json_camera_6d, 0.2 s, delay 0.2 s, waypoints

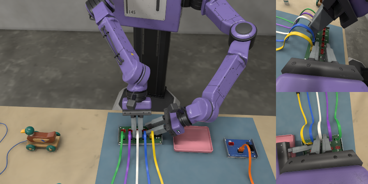R -2 142 795, 2 97 26, -100 2 -1, 10. L 43 137 842, -86 36 36, -2 -73 69, 23. Camera 1531, -1 -69 -72
{"right": {"position": [-0.002, 0.142, 0.795], "rotation": [0.010, 0.259, -0.966, -1.000, 0.020, -0.005], "gripper": 0.010}, "left": {"position": [0.043, 0.137, 0.842], "rotation": [-0.513, -0.582, -0.631, -0.019, -0.728, 0.686], "gripper": 0.023}}

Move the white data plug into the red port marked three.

{"right": {"position": [-0.003, 0.140, 0.791], "rotation": [0.012, 0.258, -0.966, -1.000, 0.012, -0.010], "gripper": 0.000}, "left": {"position": [0.044, 0.146, 0.854], "rotation": [-0.536, -0.561, -0.631, -0.018, -0.739, 0.673], "gripper": 0.023}}
